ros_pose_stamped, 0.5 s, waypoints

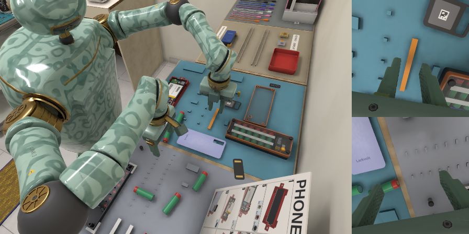R 419 -159 72, 0 1 -100, -30 -95 -1, 83. L 576 17 45, 0 0 -100, 96 -28 0, 29. Base. Camera 560 -485 610, -17 61 -77, 98 16 -9
right_pose: {position: {x: 0.4192, y: -0.1593, z: 0.0722}, orientation: {x: -0.988, y: 0.152, z: 0.002, w: 0.004}}
right_gripper: {position: 0.0833}
left_pose: {position: {x: 0.5764, y: 0.0170, z: 0.0452}, orientation: {x: -0.800, y: -0.600, z: -0.002, w: 0.001}}
left_gripper: {position: 0.0290}
base: {forward: 0.0000, left: 0.0000, turn_left: 0.000}

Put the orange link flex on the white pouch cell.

left_pose: {position: {x: 0.5786, y: 0.0259, z: 0.0395}, orientation: {x: -0.800, y: -0.600, z: -0.002, w: 0.001}}
base: {forward: 0.0000, left: 0.0001, turn_left: 0.000}
